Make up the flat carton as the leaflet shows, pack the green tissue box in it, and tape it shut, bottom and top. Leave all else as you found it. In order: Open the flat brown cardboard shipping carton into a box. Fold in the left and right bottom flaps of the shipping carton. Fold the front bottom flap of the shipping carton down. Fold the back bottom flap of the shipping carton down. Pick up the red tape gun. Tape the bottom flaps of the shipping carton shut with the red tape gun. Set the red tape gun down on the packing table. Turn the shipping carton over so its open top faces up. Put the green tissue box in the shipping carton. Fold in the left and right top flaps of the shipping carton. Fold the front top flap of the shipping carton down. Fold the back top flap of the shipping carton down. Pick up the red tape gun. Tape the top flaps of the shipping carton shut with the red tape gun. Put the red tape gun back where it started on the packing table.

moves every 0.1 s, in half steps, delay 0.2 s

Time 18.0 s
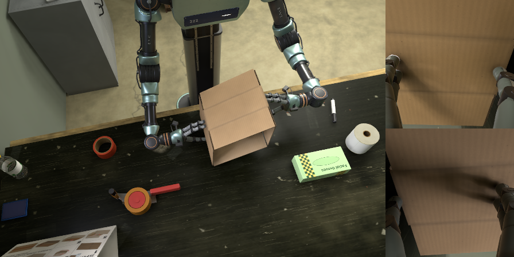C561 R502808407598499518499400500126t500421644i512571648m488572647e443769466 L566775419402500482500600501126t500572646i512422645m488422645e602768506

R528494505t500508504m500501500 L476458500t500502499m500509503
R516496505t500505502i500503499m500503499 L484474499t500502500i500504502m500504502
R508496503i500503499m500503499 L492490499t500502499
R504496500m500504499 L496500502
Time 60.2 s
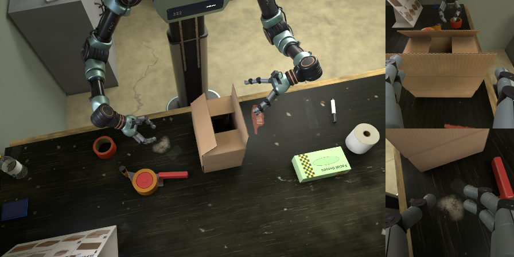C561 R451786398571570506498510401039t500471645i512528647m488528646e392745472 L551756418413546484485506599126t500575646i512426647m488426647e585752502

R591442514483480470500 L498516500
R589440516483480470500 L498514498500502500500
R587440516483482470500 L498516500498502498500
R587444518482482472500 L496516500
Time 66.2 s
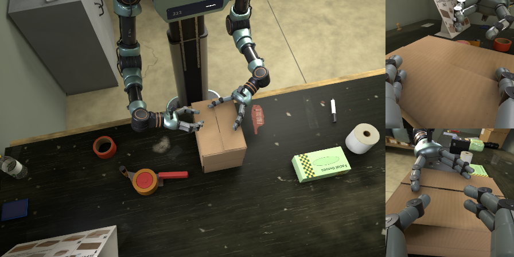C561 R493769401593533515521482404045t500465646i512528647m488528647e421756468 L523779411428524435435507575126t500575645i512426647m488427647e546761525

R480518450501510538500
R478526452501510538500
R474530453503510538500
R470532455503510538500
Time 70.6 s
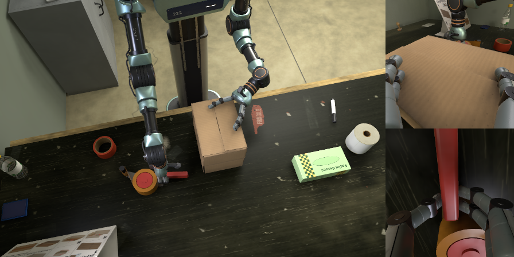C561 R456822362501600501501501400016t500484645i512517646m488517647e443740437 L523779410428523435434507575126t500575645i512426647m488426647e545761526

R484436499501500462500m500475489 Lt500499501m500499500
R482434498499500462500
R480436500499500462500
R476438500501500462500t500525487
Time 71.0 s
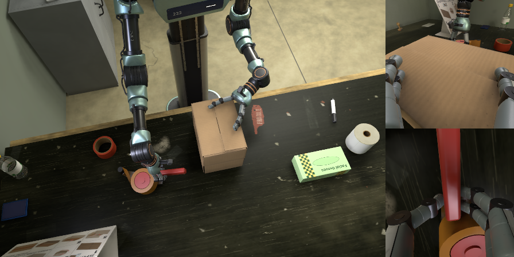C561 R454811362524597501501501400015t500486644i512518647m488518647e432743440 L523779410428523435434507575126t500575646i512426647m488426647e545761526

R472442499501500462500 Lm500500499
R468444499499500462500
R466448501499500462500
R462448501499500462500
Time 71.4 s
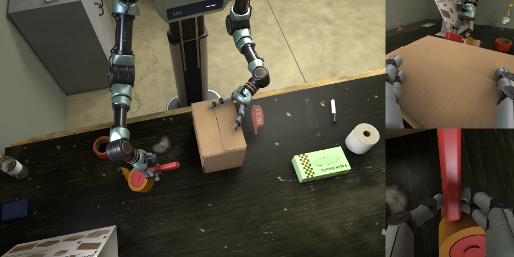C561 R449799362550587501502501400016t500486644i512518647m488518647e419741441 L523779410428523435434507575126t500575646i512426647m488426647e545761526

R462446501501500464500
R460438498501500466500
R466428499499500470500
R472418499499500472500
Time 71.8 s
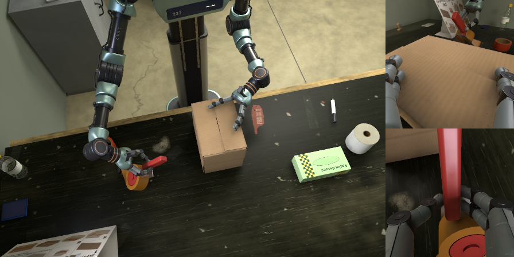C561 R441788362571570502502501400016t500486644i512518647m488518648e409736439 L523779410428524435434507575126t500575646i512426647m488426646e545761526

R488412501499498472500
R506408499497496472500t500524488i500475489m500473488
R530412497494494473500
R549416494492490473500 Lt500498500m500500501
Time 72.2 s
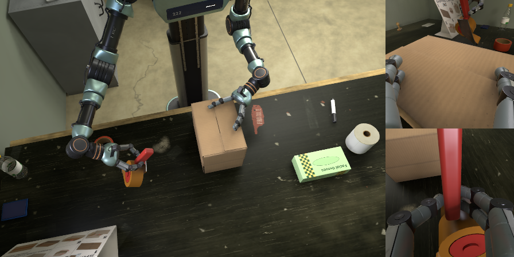C561 R438770362584554502503499400016t500485645i512518647m488518648e403731439 L523779410428524435434507575126t500575646i512426647m488426646e545761526

R565420492491488471500
R573422491489488469500
R579424493489488467500 Lt500499500
R579422493489488467500
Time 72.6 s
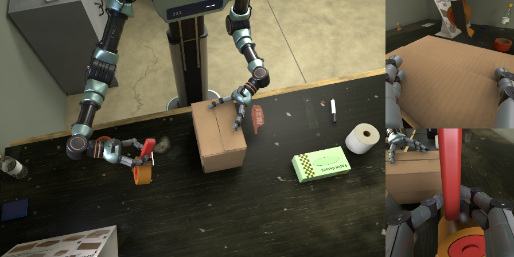C561 R450754360593535506510492401016t500485645i512518647m488517648e407730435 L523779410428523435434507575126t500575645i512426647m488426647e545761526

R577424493491490469500
R577426491491490471500
R583432493490490473500
R587442498492492477500 Lm500500499
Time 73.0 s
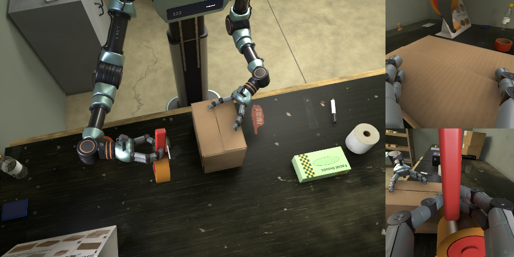C561 R466738357598513512514482403016t500485645i512518647m488517648e416728430 L523779410428523434434507575126t500575645i512426647m488426647e545761526

R594454500498494482500 Lt500498501
R596466505501496488500
R604476507503498494500
R606486510506500499500
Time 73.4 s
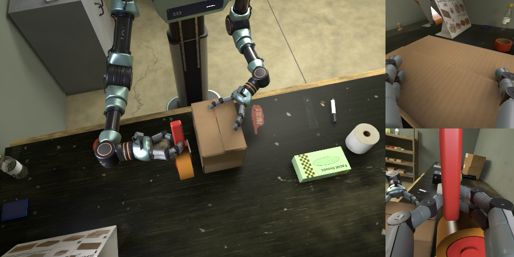C561 R485728357599500517517478404016t500485645i512518647m488517647e427728427 L523779410428523435434507575126t500575645i512426647m488426646e545761526

R608490510508500501500 Lm500499500
R607490512508500501500 Lt500498501
R607490512506500503500
R601490511506500503500
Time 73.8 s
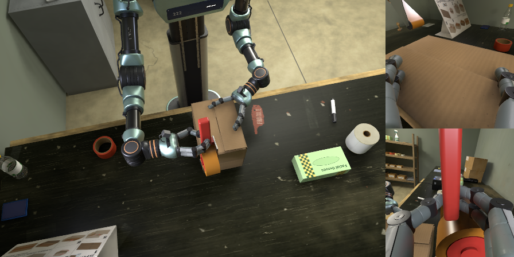C561 R508726358598499517517483403016t500485645i512518647m488517647e440729427 L523779410428523435434507575126t500575645i512426647m488426646e545761526

R566492506 Lt500498501
R522496504
hold
hold
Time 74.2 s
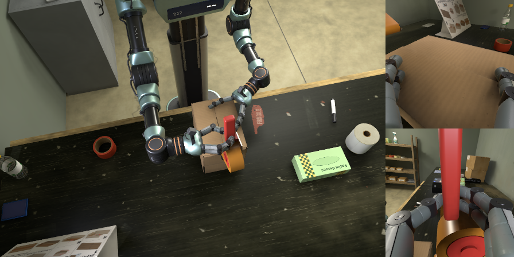C561 R522725359598500518518486403016t500485645i512518647m488517647e448728427 L523779410428523435434507575126t500575645i512426647m488426646e545761526

hold
Lt500498501
R502498502
R502516504498504500500
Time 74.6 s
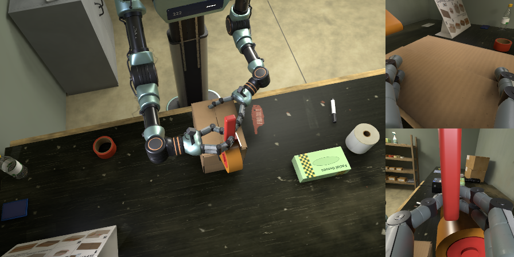C561 R522725359598500517517486402016t500485645i512518647m488517647e448728427 L523779410428523435434507575126t500575645i512426647m488426646e545761526

R499550508498508502500
R497576510498508502500
R497578508500506502500
R499558512504502502500 Lt500498501m500500501
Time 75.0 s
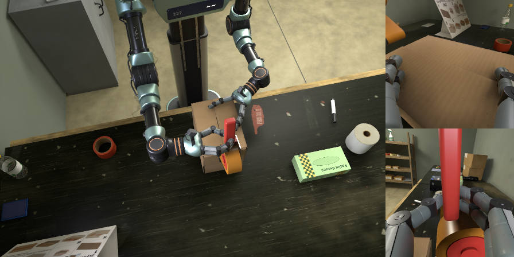C561 R521734360599501513513486402016t500485645i512518647m488517647e447732430 L523779410428523435434507575126t500575646i512426647m488426646e545761526

R498528522508500503500
R498504524516500503500
R497498516528500505500
R499498506538500505500
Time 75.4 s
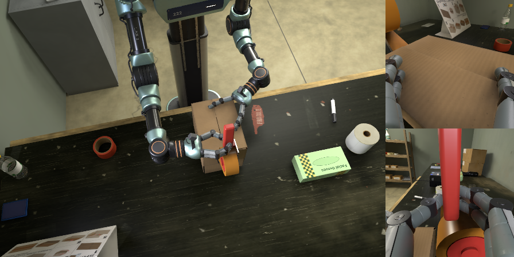C561 R521742363599502512512492401016t500484645i512517647m488517648e447736434 L523779410428523435434507575126t500575646i512426647m488426647e545761526

R500498502541500508500m500473487 Lm500501499
R500496502543500508500
R500496504544498506500i500479489m500470485
R499498506536498505500
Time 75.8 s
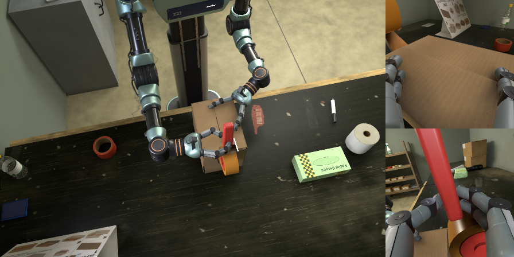C561 R521742363599503513512519402017t500485645i512515647m488521648e447736434 L523779410428523435434507575126t500576645i512426647m488427647e545761526

Rt500524488i500480490m500469486
R499494508
R499486508 Lt500497501
R499478508
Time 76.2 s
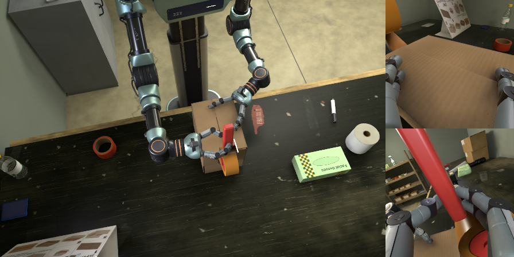C561 R521742363599504513512530405018t500485645i512515646m488524648e447736433 L523779410428523435434507575126t500576645i512426647m488426646e545761526

R499474508 Lm500499500
R499474508
R499474508
R499480506 Lt500496501
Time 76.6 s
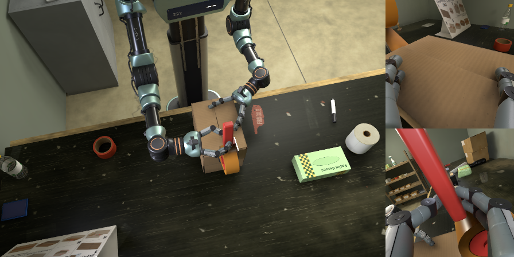C561 R521738363599503513512530405018t500485645i512515646m488524648e447736434 L523779410428523435434507575126t500575645i512426647m488426646e545761526

R499486506
R499490506502500500500
R499492508486500497500 Lt500497502m500500501
R499494508476498496500t500524489m500465484 Lt500496502
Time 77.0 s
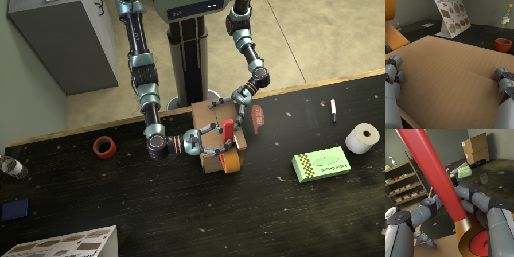C561 R521735363599503513512529405018t500485645i512515646m488524648e446736434 L523779410428523435434507575126t500575645i512426647m488426646e545761526

R500496504472498495500
R500494502470500495500
R500492500472500493500
R500492500480500496500t500526487m500471487 Lm500501500
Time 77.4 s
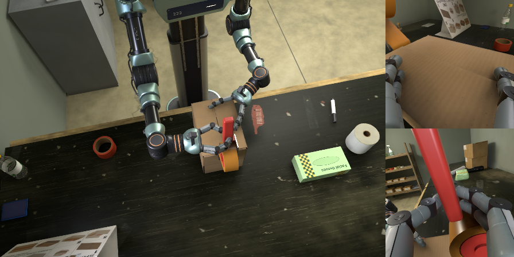C561 R521734364599503513513507401016t500483646i512515646m488519647e446736434 L523779411428523435434507575126t500574646i512426647m488425647e545761526

hold
Rt500527486i500482492m500473487 Lt500497501
R500496502 Lm500501500
hold
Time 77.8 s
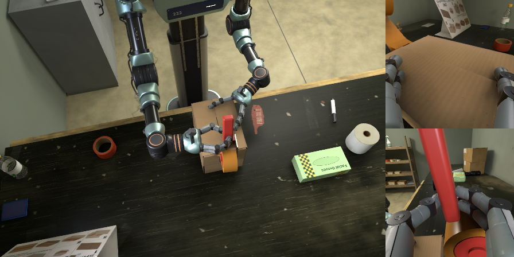C561 R521734363599503513513499401016t500483646i512514646m488518646e446736434 L523779411428523435434507575126t500574646i512426647m488426647e545761526

R499490516496498500500
R496482540490492503500 Lm500501500
R493482554486490503500
R494490550486494501500
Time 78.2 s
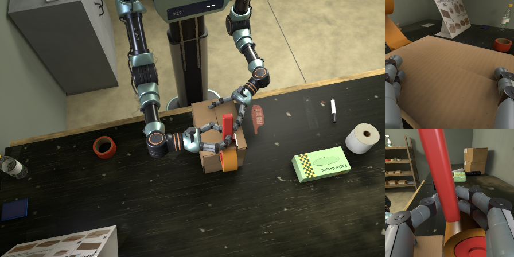C561 R521732367599504515515496401016t500483646i512514646m488518646e446738436 L523779410428523435434507575126t500575646i512426647m488426647e545761526

R492500539488498499500
R495506532490500497500
R495510530490500497500
R495510528492500499500
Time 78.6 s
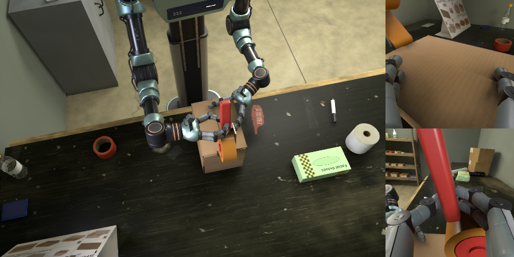C561 R519732376598505517517488402016t500483646i512514646m488518646e444744442 L523779410428523435434507575126t500574646i512426647m488426646e545761526

R495508532494500499500
R494504540496498498500
R492502547496498498500 Lt500496502
R492500549496500500500
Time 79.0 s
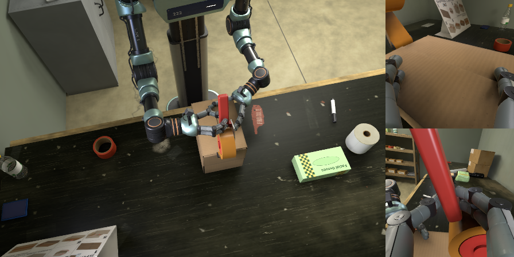C561 R518734382598505516517482403017t500483646i512514646m488520647e443748448 L523779410428523435434507575126t500574646i512426647m488426646e545761526

R491502551498500500500i500483493m500469486
R491502555498500500500
R491506555498500500500
R491508555498500500500 Lt500497501
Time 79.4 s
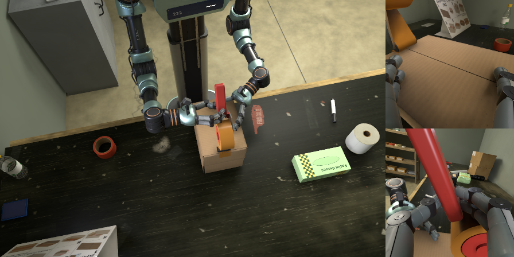C561 R517734393599505516517476404017t500483646i512514646m488520647e441754457 L523779411428523435434507575126t500574646i512426647m488426646e545761526

R491510557496498500500 L504504502504502502500t500498501
R488514561492498499500 L512498503511510509500t500498500m500502501
R488516565488498499500 L518494504515520509500t500499500
R490516565488500499500 L524498506512530505500t500502499
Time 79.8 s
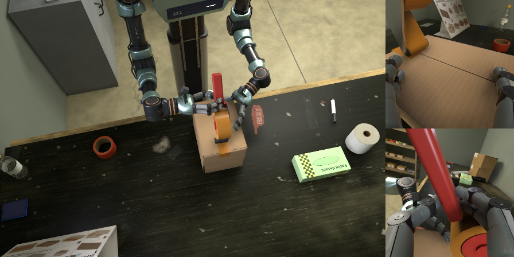C561 R514735405599505516517470406017t500483646i512514646m488520647e438758468 L524779411425523438437503577126t500572647i512426647m488426646e548761524

R490516565490500499500 L525504508506534503500t500503499
R488514565490498499500 L525506508504536502500t500503499
R488514565488498499500 L523506508502538500500m500499500
R488516565488498499500 L523508508500536498500
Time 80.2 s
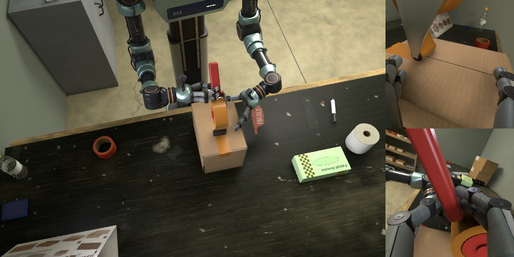C561 R513738418599505515516460410017t500483646i512514646m488520647e435761482 L528778412413523457456499590126t500574646i512426647m488428647e559761514

R488516567488500497500 L521512508496534498500m500498500
R488512565488500497500 L519518508490528497500m500498499
R488514563488498499500 L516518505490520495500
R489516557490498499500
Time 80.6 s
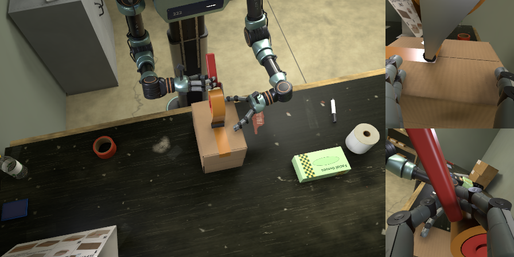C561 R510740432599505515515450415017t500483646i512514646m488520647e433761497 L532779414405523477478506597126t500575646i512426647m488427647e566759503

R491518551490500497500 L506514505500504496500
R492518549490500497500 L504512504
R492516549488498499500
R492518549488498499500
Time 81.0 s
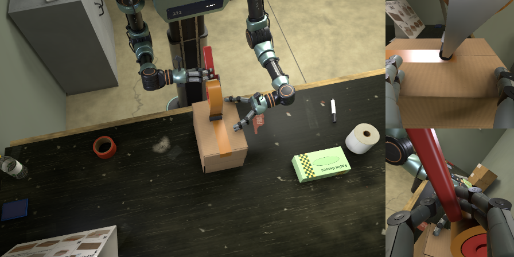C561 R508744443599505514514441421017t500483646i512514646m488520647e432759510 L532779414405523480482507598126t500574646i512426647m488425646e567758501

R494518548490500499500 Lt500501499
R494518550490500499500
R492516549490500497500t500528485i500484493 Lt500502499
R492516549490500497500 Lm500501500
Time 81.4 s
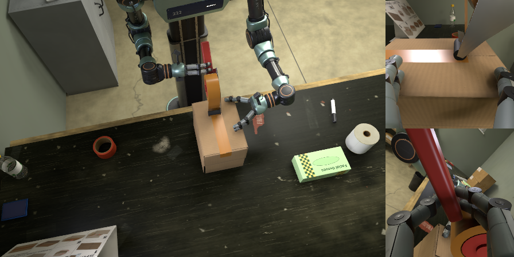C561 R507748454599505514514433427017t500483646i512514646m488520647e431755522 L532779414405523480482507598126t500574645i512426647m488425646e567758501

R492516547490500499500 L504512502
R492514547492498499500 Lm500502501
R494510546496498500500
R494506544498500500500
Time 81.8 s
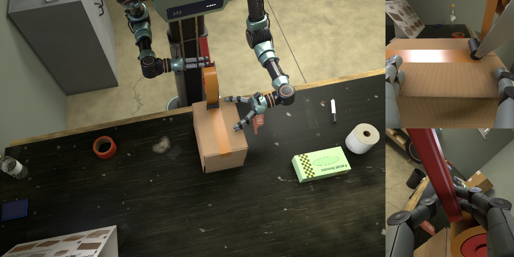C561 R505751464599505513513426434017t500483646i512514646m488520647e430750533 L533779414405523480481507598126t500575645i512426647m488425646e567758501

R494506542498500500500
R492508541496500500500
R493508534490500499500
R496508520478500496500
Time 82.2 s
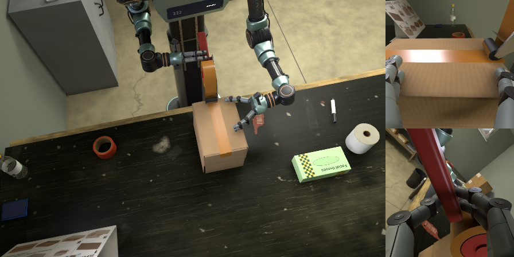C561 R503753473599505513512423437017t500483646i512514646m488520647e430743543 L533779414405523480481507598126t500575645i512426647m488426646e567758501

R499508510468498495500
R499508506464500495500 Lm500502501
R499510508465500493500m500473487
R499514514463500493500
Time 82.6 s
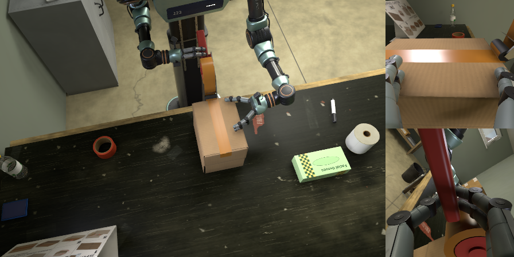C561 R503755477599505512510411455016t500483646i512515646m488517646e430740546 L533779414405523480481507598126t500575645i512426647m488425646e567758501

R499518516461500492500 Lt500502500m500502501
R496520518461500492500i500482493m500476489
R496522520462500495500
R496528524466500495500
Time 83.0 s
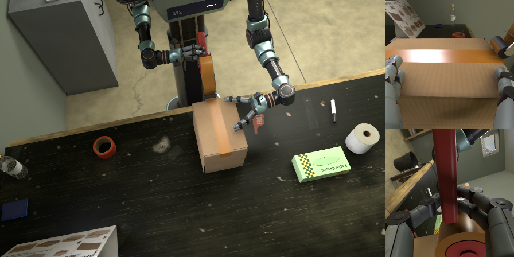C561 R502759480599503511505402480016t500483646i512516646m488516646e430737549 L533779414405523480481507598126t500575646i512426647m488426647e567758501

R496532524470500495500 Lt500503498
R496536524474500496500
R496538522474500496500 Lm500502500
R496538520476498498500
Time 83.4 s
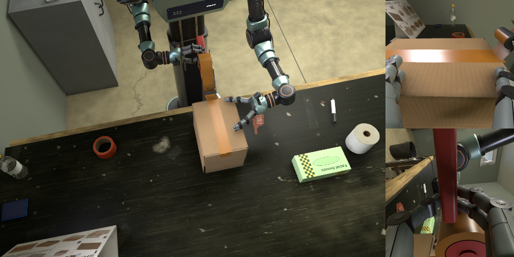C561 R502766485599502511502400500016t500483646i512516646m488515646e429735551 L533779414405523480481507598126t500575646i512426647m488426647e567758501

R497530514482498498500
R499514506490500499500 Lm500502501
hold
Lt500502499
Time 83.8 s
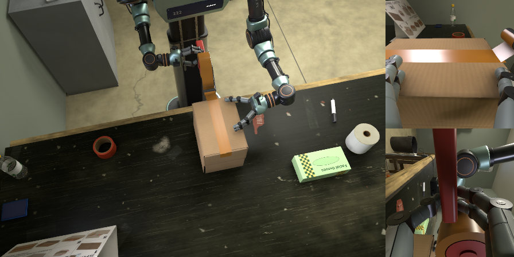C561 R501772488599501511500401512016t500483646i512516646m488515646e428735551 L533779414405523480481507598126t500575645i512426647m488426646e567758501

R500498500
hold
hold
R502498498
Rt500529484m500477490
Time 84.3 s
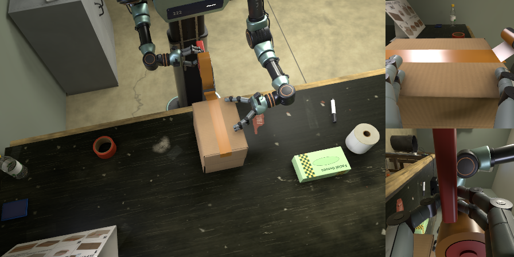C561 R501772488599502511500401512016t500483646i512516646m488515646e428735551 L533779414405523480481507598126t500575645i512426647m488426646e567758501

hold
hold
R498514502498498498500
R497528506500496498500
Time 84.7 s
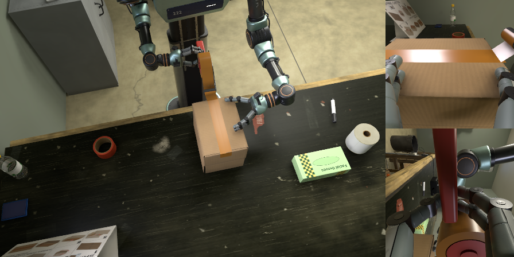C561 R501772488599502511500401512016t500483646i512516646m488516646e429735551 L533779414405523480481507598126t500575645i512426647m488426646e567758501

R499534506500494498500
R500532504
R500532502
R500528500
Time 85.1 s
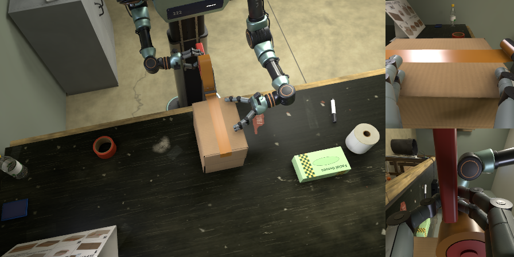C561 R501779489599500514499401511016t500483646i512516646m488516646e428738548 L533779414405523480481507598126t500575645i512426647m488426646e567758501

R501518492
R503506486
R504500482
R504498478
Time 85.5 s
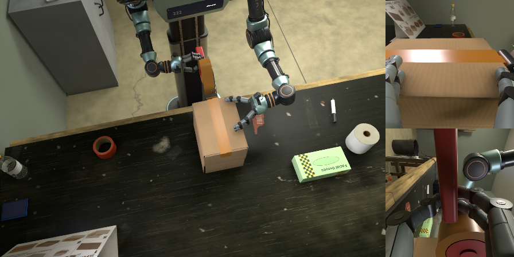C561 R501783488599500514499401511016t500483646i512516646m488516646e428741545 L533779414405523480481507598126t500575645i512426647m488426646e567758501

R504498482
R504498482
R503506484 Lm500504502
R503514484
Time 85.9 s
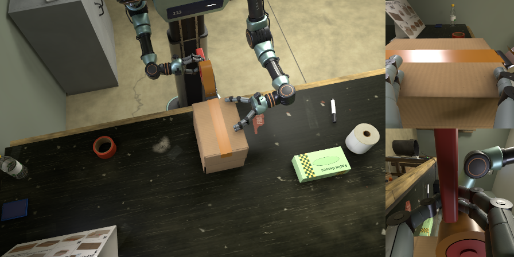C561 R501784486599501515499401511016t500483645i512516646m488516646e428742543 L533779414405523480481507598126t500573646i512426647m488424646e567758501

R503518486 Lt500506498
R503520486 Lm500506502
R503520484 Lt500508497
R503518484 Lm500507502
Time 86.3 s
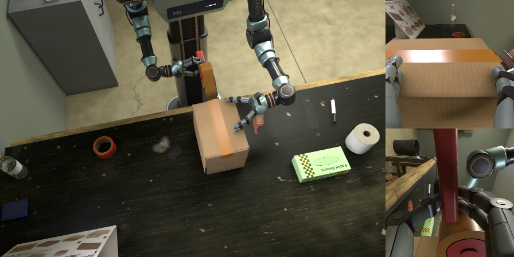C561 R501788485599500515499401511016t500484645i512516646m488516646e428744541 L533779414405523480481507598126t500571647i512426647m488424646e567758501

R503514486 Lt500510496m500506502
R503508490
R502502500 Lt500510495
R499498516
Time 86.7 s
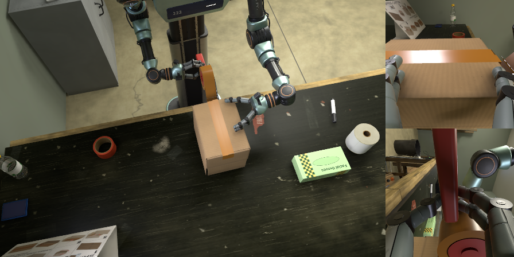C561 R501791484599500515499401511016t500484645i512516646m488516646e428746539 L533779414405523480481507598126t500573647i512426647m488426646e567758501

R495490532 Lt500509495m500505502
R488480541i500480492m500477490 Lm500504502
R471462536
R448448521 Lt500506497
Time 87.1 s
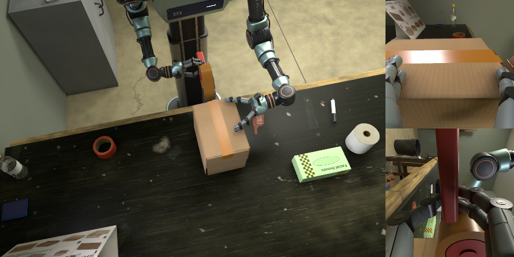C561 R501790489599501514499401511016t500484645i512516646m488516646e428742543 L533779413405523480481507598126t500576645i512426647m488428647e567758501

R425438505 L501512508500502498500m500503501
R416438494 Lt500506498m500502501
R444456495
R480482498 Lt500505498m500502501
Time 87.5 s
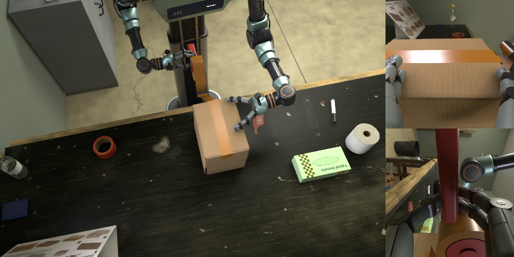C561 R487778491599501514500401511016t500484645i512516646m488516646e408733546 L533779413405523481482507598126t500576645i512426647m488427647e567758500

hold
hold
Lt500505498m500502500
hold
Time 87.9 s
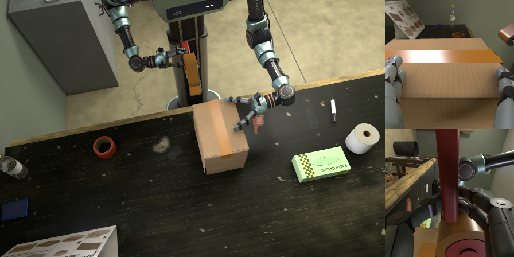C561 R484776491599501514499401511016t500484645i512516647m488516646e403731545 L533779413405523481482507598126t500576645i512426647m488427647e567758500

Lt500504498m500501500
R494486479498494500500 L501506508
R487468439498486502500 L501494508
R482456406499480506500 L520482500500500504500
